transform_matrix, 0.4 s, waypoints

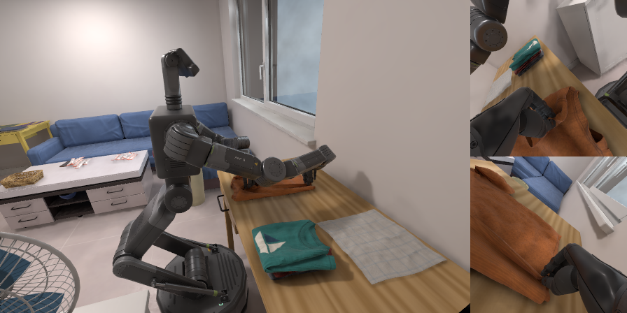R 607 -58 790, 0 3 -100, 8 100 3, 0, tips 13 37 125, 22 48 125, 2 47 125, -12 47 121, -27 49 109. L 298 -4 801, 0 0 -100, -1 100 0, 0, tips 14 -39 125, 21 -51 126, 5 -50 125, -13 -47 121, -27 -49 109. Base. Camera 61 -916 1362, 19 90 -39, 97 -23 -7
right matrix: -0.997 0.083 0.000 0.607 0.083 0.996 0.032 -0.058 0.003 0.032 -0.999 0.790; gripper: 0.000; thumb: 0.013 0.037 0.125; index: 0.022 0.048 0.125; middle: 0.002 0.047 0.125; ring: -0.012 0.047 0.121; little: -0.027 0.049 0.109
left matrix: -1.000 -0.006 -0.001 0.298 -0.006 1.000 0.001 -0.004 0.001 0.001 -1.000 0.801; gripper: 0.000; thumb: 0.014 -0.039 0.125; index: 0.021 -0.051 0.126; middle: 0.005 -0.050 0.125; ring: -0.013 -0.047 0.121; little: -0.027 -0.049 0.109
base: 0.000 0.000 0.000

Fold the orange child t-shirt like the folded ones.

right matrix: -0.997 0.083 0.001 0.607 0.083 0.996 0.033 -0.052 0.002 0.033 -0.999 0.789; thumb: 0.019 0.071 0.108; index: 0.019 0.031 0.116; middle: 0.005 0.039 0.120; ring: -0.012 0.046 0.121
left matrix: -1.000 0.008 -0.001 0.298 0.008 1.000 0.000 -0.003 0.001 0.000 -1.000 0.800; thumb: 0.019 -0.072 0.108; index: 0.019 -0.031 0.116; middle: 0.005 -0.041 0.120
